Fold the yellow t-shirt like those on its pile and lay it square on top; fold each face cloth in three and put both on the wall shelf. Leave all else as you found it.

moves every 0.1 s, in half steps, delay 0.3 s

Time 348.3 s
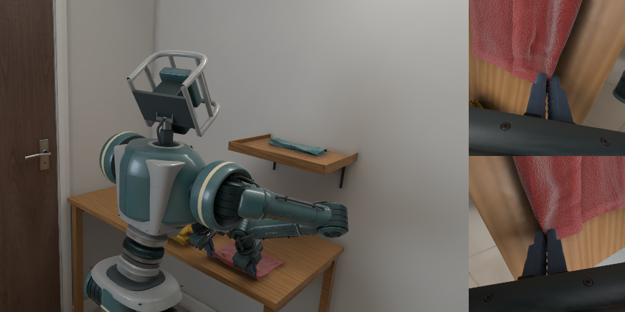C514 R532683557528589536555454570004e577604503 L493683588528589535445545430005e430627627

hold
R500500500
R500498500500498500513 L500498500500500500511
R502496499 L500496500
R500492497500500500522 L500494500501500502524
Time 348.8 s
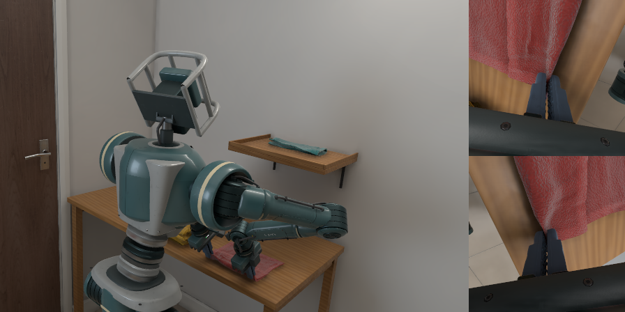C514 R531684556527590535556456570004e576605503 L492684586528590534444544430005e430628626

R498492497 L499494498
R498492497500500500509 L498494497500500500509
R498494497 L498494497
R497486492498500501500 L494486495498500501500
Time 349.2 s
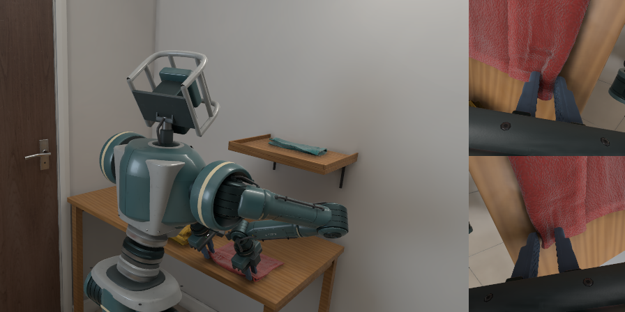C514 R531683556527590535555456570030e577604503 L492683586527590535444544430029e431628626

R495470486495500504500 L488470491495500504500
R498458491490500507500 L490458497492500506500
R506454505487498510500 L502454509489498508500
R514460519487498510500 L514460522488498511500
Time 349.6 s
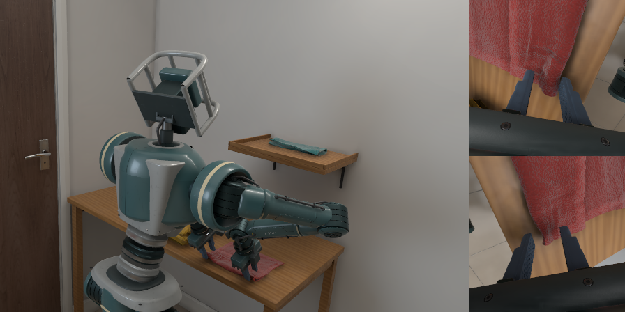C514 R530681555527590535556456571035e577604502 L492682586527590534444543430033e431628627

R519470528486500511500 L521470529487500512500
R522482533486500511500e502462509 L524482532486500511500
R527490537487500510500 L526488535486500508500
R529494539489500508500 L529494539489500508500
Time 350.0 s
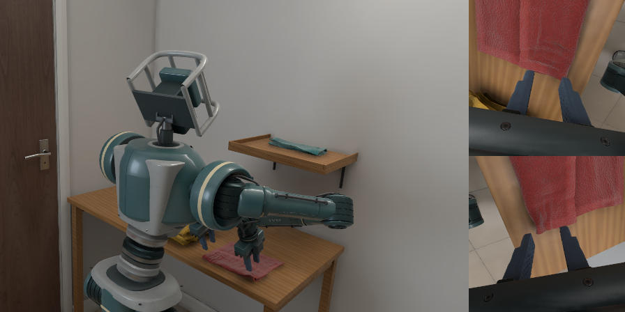C514 R532672556520594526558467574035e579594500 L492672588520594527442534426033e431622630

R530496540492500509500 L533496541490500507500
R531496542492500509500 L533496541490500507500
R532498543492500509500 L532498543490500507500
R531498542490500507500 L532500543490500507500
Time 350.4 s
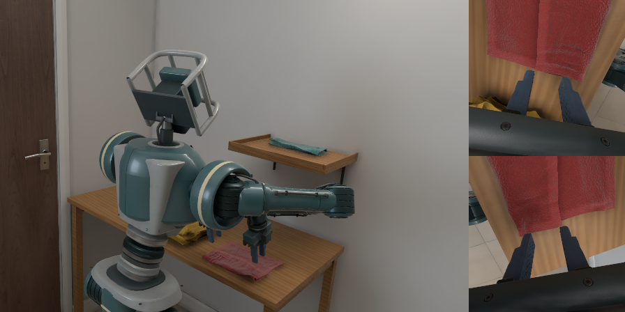C514 R537670563515597518560477577035e579590502 L497670594514597518440523424033e430619631

R530500540490500507500 L533500541490500507500
R530504540490500507500 L530502537492500506500
R529510539492500506500 L527510537492500506500
R526514535492500506500 L525514537492500506500
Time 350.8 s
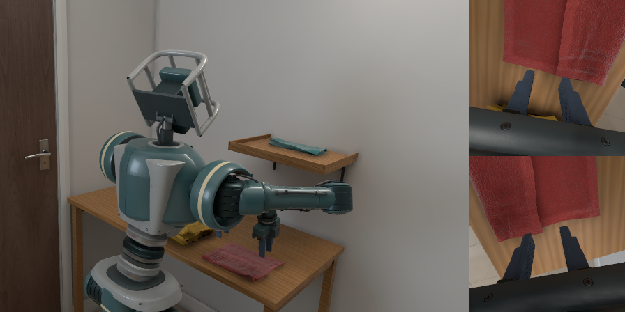C514 R544669571509599512561486578035e578588506 L504669603509599511439514422033e432616632

R524518532492500506500 L524516532492500506500
R520516527494500505500 L522516526494500505500
R515514524 L517516522495500504500
R512512519498500504500 L512512516497500502500
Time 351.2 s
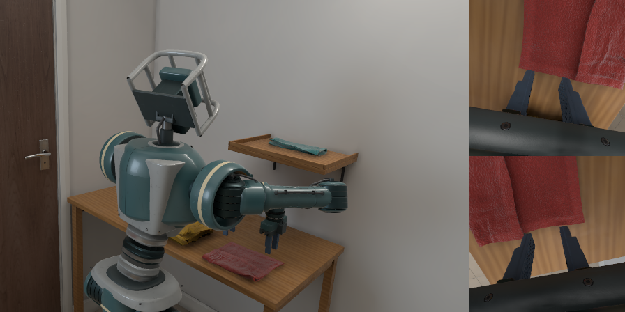C514 R550671579504600505562494578035e576590511 L510671611504600505438506422033e436616631

R508510511 L507510512498500501500
R506506508498500501500 L506506508498500501500
hold
hold
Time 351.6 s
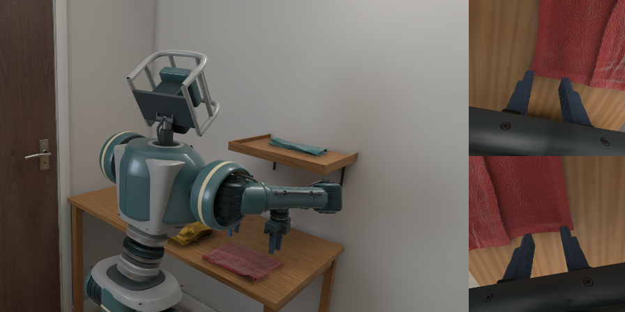C514 R554674584500600501562499579035e574593516 L514674616501600501438501422033e439616630

hold
R502508499 L500506500
R504516499 L497514500
R506524501e496506511 L496524498
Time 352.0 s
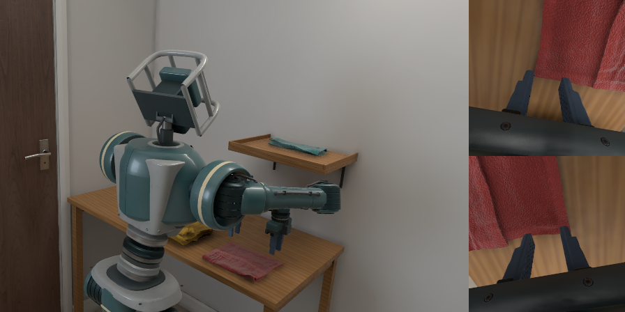C514 R554675585500600500562500579035e574593517 L515675617500600500438500422033e440616630

R506530505 L496530498
R506532505 L496534495
R505532504 L496534495
R504526502 L498526497
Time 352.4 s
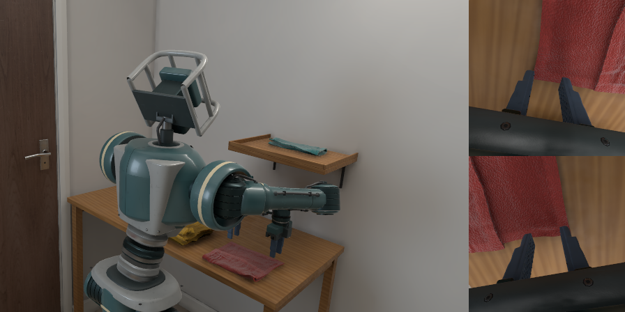C514 R555679585500600500562500579035e574594517 L514678616500600500438500422033e440617629

R504520502 L497520500
hold
R500504500 L500504500
R500500500
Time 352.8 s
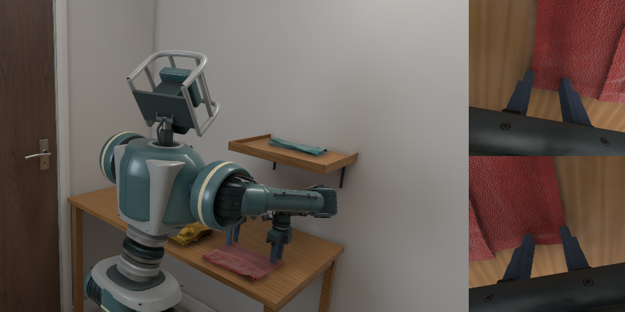C514 R556685586500600500562500579035e572598519 L514684616500600500438500422033e440620628

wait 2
R500502500 L500502500
R500506500 L500504500
R500508500 L500508500
R500508500 L500508500
R500506500 L500508500
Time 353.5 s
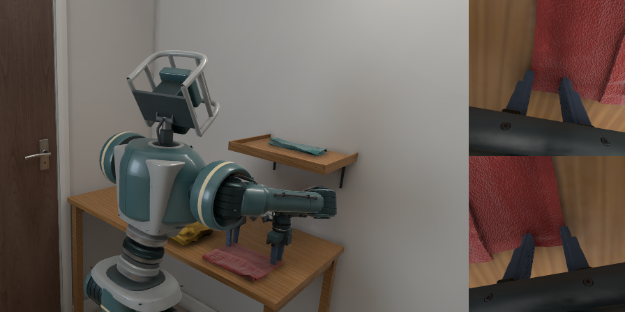C514 R556686586500600500562500579035e572598519 L514686616500600500438500422033e439621628

R500506500 L500508500
R500508500 L500508500
R500508500 L498508501
R500508500
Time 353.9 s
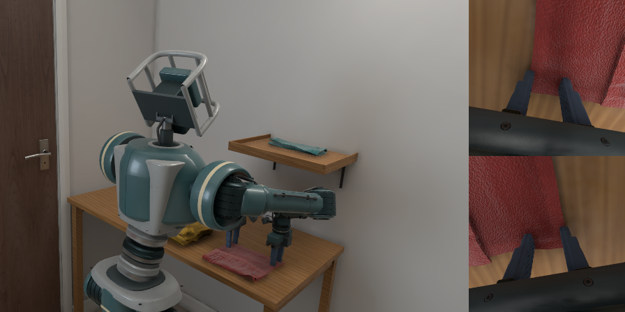C514 R557687586500600500562500579035e572599520 L514687616500600500438500422033e440622627

R500508500500500500495 L498508501500500500496
R499508498 L499508498
R498508497498500501495 L496506498500500500496
R496508495 L495508496
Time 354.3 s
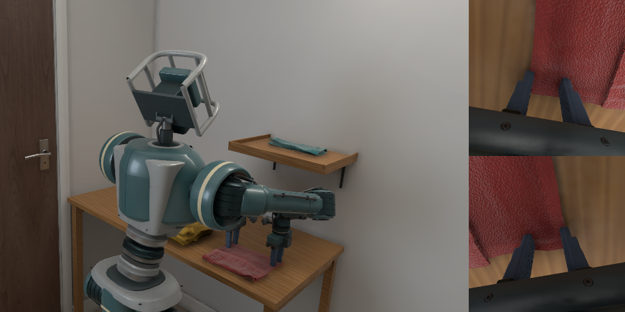C514 R557688586500600500562500579034e572600520 L514688616500600500438500422033e440622627

R496508495500500500496 L495508496501500502496
R495508494
R495508494498500501496 L495506496500500500496
R497508492 L494508495
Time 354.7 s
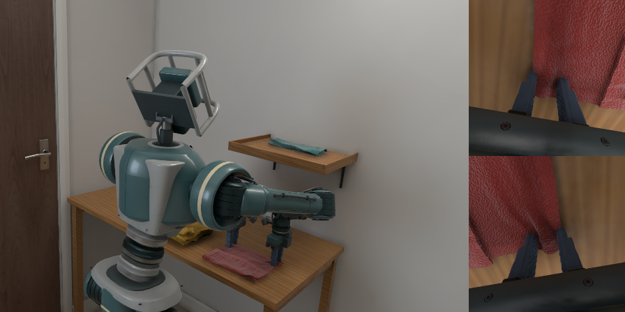C514 R556688586500600500562500579026e572600520 L513688615501600500438501422026e439622627

R497508492498500501496 L495508496498500501496
L494506495
R497508492499500498493 L495508496501500502493
R496508491499500498493 L492508493501500502493
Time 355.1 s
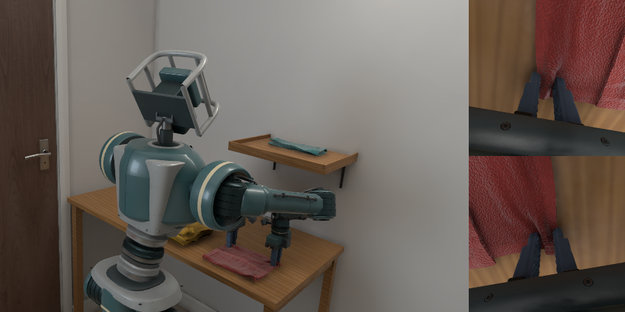C514 R556688585500600501562500579018e572600519 L513688615501600501438501422018e439622627

R494508489 L492506493
hold
L496508495
hold
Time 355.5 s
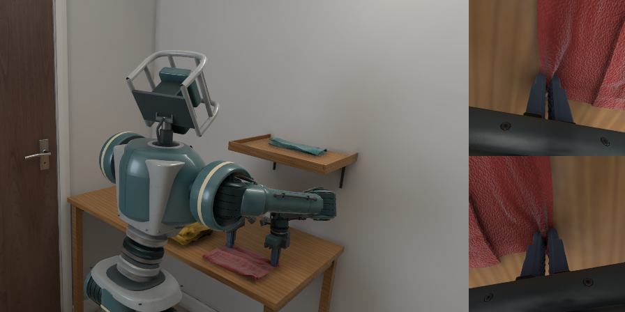C514 R555688584501600501562499579006e572600519 L512688614501600501438501422005e438623627

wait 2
R498502494 L498502497498500501500
R497496492498502501500 L496496495
R497488492500502500500 L495488494499498498500
R495478494503500498500 L495480494502498496500
